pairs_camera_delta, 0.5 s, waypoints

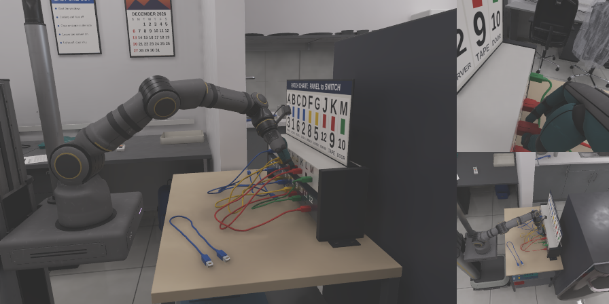R 185 35 877, 56 80 21, -13 34 -93, 4, tips 7 30 102, 13 55 106, 6 38 53. Base. Camera 394, -3 -97 -23

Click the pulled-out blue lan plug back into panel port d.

position x=-67 y=-23 z=-16 rotation rx=-2.5 ry=-1.3 rz=+1.3 grip=+9 thumb thumb_x=+6 thumb_y=-8 thumb_z=+2 index index_x=+0 index_y=+2 index_z=-1 middle middle_x=+0 middle_y=+0 middle_z=+9 | base forward=-1 left=+0 turn_left=+0.0
